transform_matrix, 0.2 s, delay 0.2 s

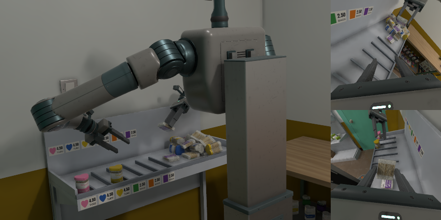R 590 -121 179, -15 77 -62, 95 -6 -31, 65. L 536 186 147, 3 -79 -62, -63 -49 60, 66. Base. Camera -991 999 630, 80 -56 -19, -58 -81 -5
right matrix: 0.278 0.949 -0.150 0.590 0.632 -0.062 0.773 -0.121 0.724 -0.310 -0.616 0.179; gripper: 0.065
left matrix: 0.776 -0.629 0.032 0.536 -0.368 -0.495 -0.787 0.186 0.511 0.599 -0.616 0.147; gripper: 0.066
base: 0.000 0.000 0.000

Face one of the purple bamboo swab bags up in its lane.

right matrix: 0.303 0.938 -0.168 0.589 0.500 -0.006 0.866 -0.095 0.811 -0.347 -0.471 0.185; gripper: 0.063
left matrix: 0.478 -0.878 0.044 0.570 -0.088 -0.097 -0.991 0.060 0.874 0.470 -0.124 0.164; gripper: 0.086
